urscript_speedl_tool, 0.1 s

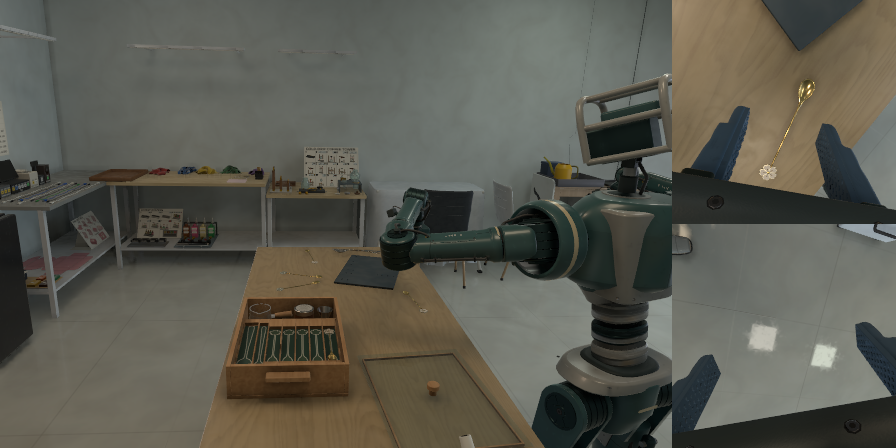R 897 421 1567, -18 97 15, -49 -22 84, 110. L 221 486 1410, -8 98 18, 90 -1 43, 55. Base. Camera 1577, 1 25 97, 100 -2 0

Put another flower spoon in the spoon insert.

speedl(in_tool([0.000, 0.000, 0.000, 0.00, 0.00, 0.00]), a=5) # right
rq_move(0) # right
speedl(in_tool([0.044, 0.054, 0.010, -0.06, 0.06, 0.39]), a=5) # left
rq_move(128) # left
set_base([0.000, 0.000, 0.00])
